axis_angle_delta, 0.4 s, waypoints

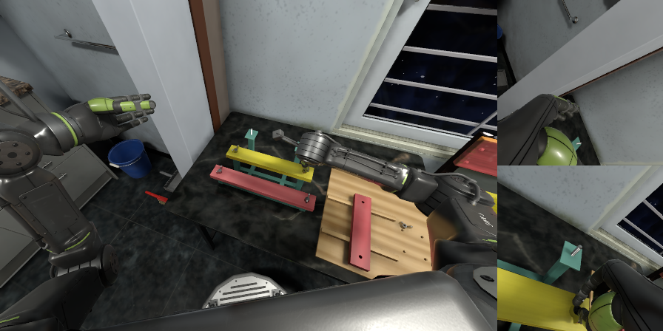R 464 -263 144, 1 1 -100, 72 -69 0, 0, tips 2 41 121, 18 52 123, 7 45 63, -10 43 56, -22 42 51. L 476 154 433, 36 -93 -11, -84 -37 40, 96, tips 15 12 123, 21 -106 124, 4 -106 125, -13 -107 122, -28 -104 102. Base. Head -8 52. Camera 98 -11 662, 61 -9 -79, -14 -99 0

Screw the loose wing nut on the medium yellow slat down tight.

right position: -0.4 0.1 -0.2; rotation: -0.08 0.03 1.00 7.7; thumb: 1.1 -0.2 0.2; index: -0.2 0.2 0.0; middle: -0.1 0.0 0.1; ring: 0.0 0.0 0.1; little: 0.1 -0.1 0.1
left position: 0.0 0.0 0.0; rotation: -0.46 -0.88 -0.08 0.1
base: 0.0 0.0 0.0
